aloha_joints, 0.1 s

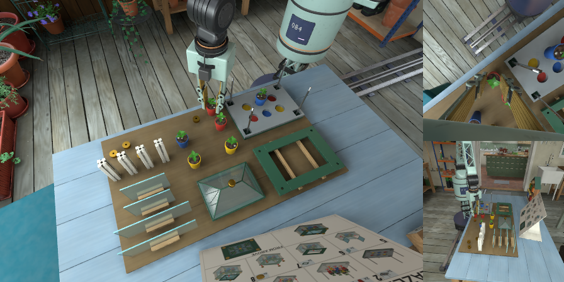R joints 0 46 104 0 30 -19, 802 6 65, 0 0 -100, -34 94 0, 41. Torso joints 167. Base. Camera 1188 348 680, -38 -34 -86, -66 75 -1
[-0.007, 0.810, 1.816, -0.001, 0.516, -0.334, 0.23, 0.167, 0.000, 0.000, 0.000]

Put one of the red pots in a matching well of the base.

[-0.007, 0.791, 1.818, -0.001, 0.532, -0.334, 0.22, 0.167, 0.000, 0.000, 0.000]
